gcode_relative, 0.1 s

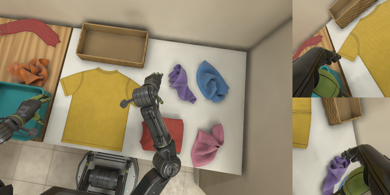R 621 -289 176, -5 -50 -87, 90 34 -26, 96, tips 15 -12 123, 21 106 124, 4 106 125, -13 107 122, -28 104 102. L 447 222 136, 0 0 -100, -100 0 0, 96, tips 15 12 123, 21 -106 124, 4 -106 125, -13 -107 122, -28 -104 102. Base. Camera 443 -265 897, 19 3 -98, 16 -99 0

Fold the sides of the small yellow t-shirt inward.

T1 G91 G1 X-0.1 Y7.4 Z-5.9 A3.1 B1.5 C4.5 S96.0
